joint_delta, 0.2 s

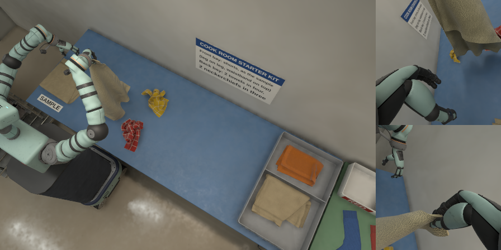R joints 123 70 -71 84 133 -92 38, 504 -178 593, 20 -1 -98, 80 58 16, 0, tips 10 34 105, 19 39 105, 4 44 106. L joints 82 44 -34 82 119 -111 34, 547 112 387, -4 6 -100, -59 80 7, 56, tips 13 -5 104, 18 -74 105, 3 -74 106. Torso joints 300. Base. Camera 115 -969 1707, 28 19 -94, 51 -86 -2

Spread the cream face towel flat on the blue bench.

R483494524479531492423500t508539477i495477486m500485492 L499500498496516489485501t500500500i500500500m500500500 B500500500
